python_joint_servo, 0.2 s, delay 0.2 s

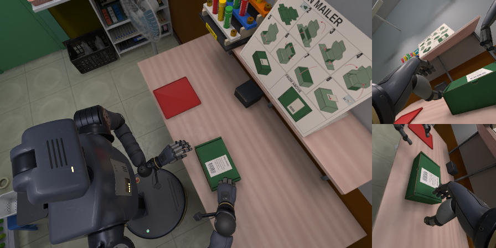R joints 44 56 -57 118 69 -53 -22, 472 -150 973, 21 -1 -98, 32 95 6, 70, tips 15 4 124, 21 90 126, 4 89 125, -12 89 121, -27 90 109. L joints -3 29 -72 119 -97 -82 95, 370 84 977, 91 9 -41, -40 -10 -91, 61, tips 15 -9 125, 21 -85 126, 4 -84 126, -13 -85 122, -27 -86 109. Torso joints 777. Base. Camera 353 -186 1926, 6 40 -91, 95 -31 -7
right.servo_j([0.771, 0.981, -0.996, 2.067, 1.196, -0.930, -0.380])
right.gripper.move(0.070)
right.move_thumb(0.015, 0.004, 0.124)
right.move_index(0.021, 0.090, 0.126)
right.move_middle(0.004, 0.089, 0.125)
right.move_ring(-0.012, 0.089, 0.121)
right.move_little(-0.027, 0.090, 0.109)
left.servo_j([-0.049, 0.510, -1.252, 2.078, -1.686, -1.426, 1.652])
left.gripper.move(0.061)
left.move_thumb(0.015, -0.009, 0.125)
left.move_index(0.021, -0.085, 0.126)
left.move_middle(0.004, -0.084, 0.126)
left.move_ring(-0.013, -0.085, 0.122)
left.move_little(-0.027, -0.086, 0.109)
torso.move(0.777)
base.move(0.000, 0.000, 0.000)

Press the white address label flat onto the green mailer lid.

right.servo_j([0.695, 1.144, -0.938, 2.044, 1.282, -0.820, -0.396])
right.gripper.move(0.071)
right.move_index(0.021, 0.090, 0.125)
right.move_little(-0.028, 0.092, 0.109)
left.servo_j([-0.048, 0.512, -1.251, 2.078, -1.684, -1.426, 1.654])
left.move_ring(-0.013, -0.084, 0.121)
